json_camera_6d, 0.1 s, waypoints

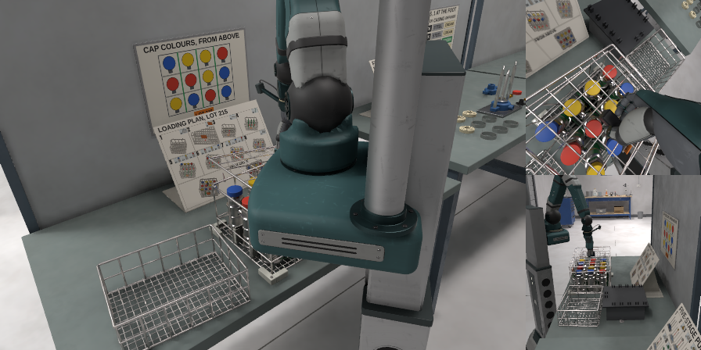R 44 -48 1042, -42 91 5, 66 27 70, 14, tips 16 47 122, 22 75 100, 5 77 106. Base. Camera 1443, -6 -88 -46
{"arm": {"position": [0.044, -0.048, 1.042], "rotation": [-0.625, -0.328, 0.708, 0.657, 0.269, 0.704], "gripper": 0.014, "thumb": [0.016, 0.047, 0.122], "index": [0.022, 0.075, 0.100], "middle": [0.005, 0.077, 0.106]}, "base": [0.000, 0.000, 0.000]}

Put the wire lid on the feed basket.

{"arm": {"position": [0.045, -0.046, 1.044], "rotation": [-0.625, -0.329, 0.708, 0.657, 0.268, 0.705], "gripper": 0.000, "thumb": [0.020, 0.071, 0.108], "index": [0.022, 0.069, 0.099], "middle": [0.005, 0.071, 0.104]}, "base": [0.001, 0.000, 0.000]}
